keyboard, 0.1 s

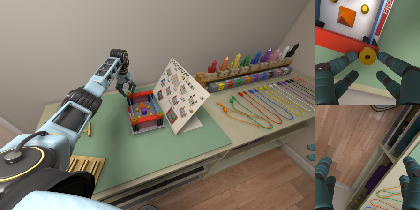R 473 328 103, 0 100 0, -76 0 65, 112, tips 19 -66 131, 19 66 131, -19 66 131, -19 -66 131. L -187 483 596, 0 100 0, -82 0 -58, 31, tips 18 23 131, 19 -24 131, -19 -24 131, -19 23 131. Base. Head 27 45. Camera 602, 0 71 71, 100 0 0

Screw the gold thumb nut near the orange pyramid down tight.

L> q1 x1
